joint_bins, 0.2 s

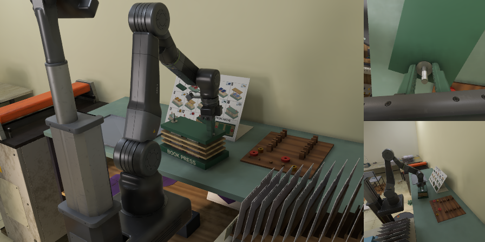R joints -5 25 102 0 53 80, 458 -30 138, 0 0 -100, 96 26 0, 27. Torso joints 477. Base. Camera -685 -765 760, 73 56 -39, 59 -81 -7

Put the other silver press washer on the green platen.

128 128 128 128 128 128 88 128 128 128 128
